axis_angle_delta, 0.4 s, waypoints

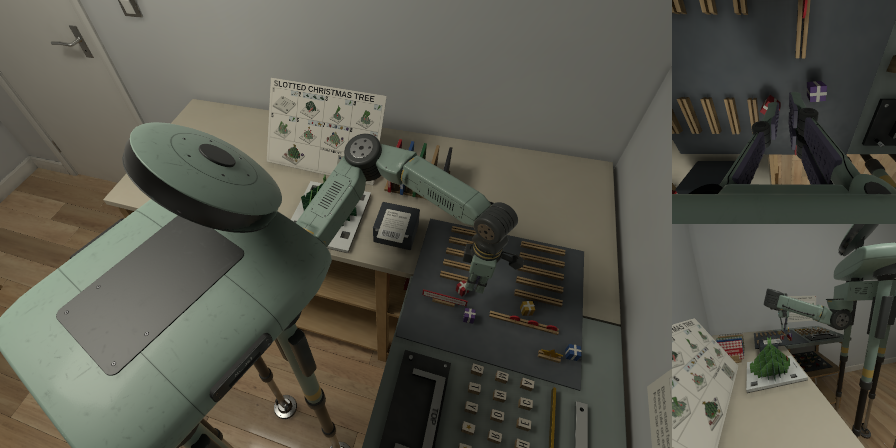R 549 -339 102, 0 1 -100, -94 -33 0, 12. Base. Camera -85 -498 1097, 45 45 -77, 63 -77 -9

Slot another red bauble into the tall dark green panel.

position: 1.4 -11.9 -3.5; rotation: -0.85 -0.52 -0.06 0.7
base: 0.0 0.0 0.0
